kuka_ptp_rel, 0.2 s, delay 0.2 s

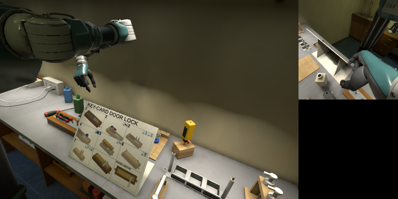R joints 97 18 -115 97 -58 101 76, 387 -81 320, 4 -43 -90, -100 -10 0, 35, tips 15 12 124, 15 81 126, 6 44 75, -10 40 66, -22 39 59. Torso joints 906. Base. Camera -308 -490 637, 90 10 -42, 17 -98 11

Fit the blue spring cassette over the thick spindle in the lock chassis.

PTP_REL {A1 1.14, A2 6.30, A3 -1.70, A4 1.60, A5 -3.24, A6 1.38, A7 -4.36}
GRIP(34.7)
